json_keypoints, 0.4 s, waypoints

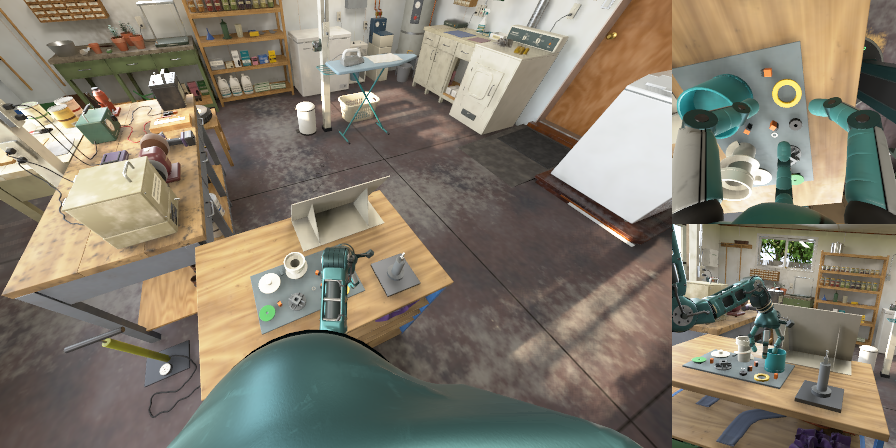R 444 -135 967, -1 0 -100, -84 54 0, 67, tips 0 -42 152, 36 21 152, -36 21 152. Base. Camera 103 -20 1713, 60 -16 -78, -26 -97 0
{"arm": {"points": [444.9, -134.2, 1086.6, 480.7, -158.0, 966.4, 407.2, -111.3, 966.8], "thumb": [0.0, -42.0, 152.3], "index": [36.0, 20.8, 152.0], "middle": [-36.3, 21.0, 152.0]}, "base": [0.0, 0.0, 0.000]}

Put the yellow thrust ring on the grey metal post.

{"arm": {"points": [437.7, -135.1, 991.8, 476.7, -155.0, 871.8, 399.6, -114.4, 871.7], "thumb": [0.0, -42.6, 152.0], "index": [36.4, 20.7, 152.0], "middle": [-36.3, 21.6, 152.0]}}
